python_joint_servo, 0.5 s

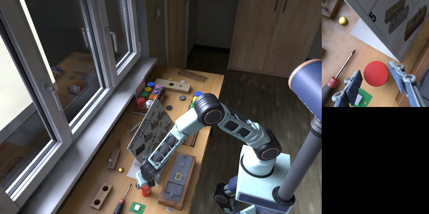R joints -26 43 5 102 -42 37 109, 534 171 95, 25 -26 -93, -71 -70 1, 63. Torso joints 356. Base. Camera 209 788 1214, 26 -71 -66, -95 -31 -3
arm.servo_j([-0.448, 0.743, 0.085, 1.788, -0.735, 0.649, 1.900])
arm.gripper.move(0.063)
torso.move(0.356)
base.move(0.000, 0.000, 0.000)

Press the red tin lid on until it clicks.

arm.servo_j([-0.431, 0.722, 0.094, 1.786, -0.721, 0.665, 1.870])
arm.gripper.move(0.034)
